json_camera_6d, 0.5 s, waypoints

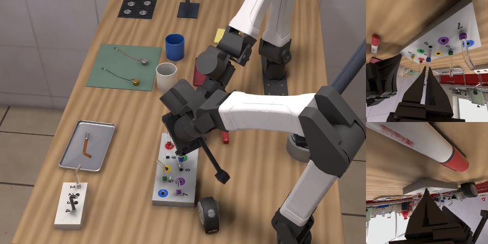R 37 29 1371, -47 88 9, 76 45 -47, 0. L -3 72 1253, -32 19 93, -83 40 -37, 7. Camera 1832, -1 -70 -71
{"right": {"position": [0.037, 0.029, 1.371], "rotation": [0.451, 0.147, 0.880, 0.761, 0.453, -0.465], "gripper": 0.000}, "left": {"position": [-0.003, 0.072, 1.253], "rotation": [0.446, 0.895, -0.026, -0.834, 0.405, -0.374], "gripper": 0.007}}

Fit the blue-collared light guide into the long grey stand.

{"right": {"position": [0.037, 0.030, 1.371], "rotation": [0.451, 0.146, 0.880, 0.761, 0.453, -0.465], "gripper": 0.000}, "left": {"position": [-0.030, 0.041, 1.268], "rotation": [0.503, 0.864, 0.006, -0.786, 0.460, -0.412], "gripper": 0.003}}
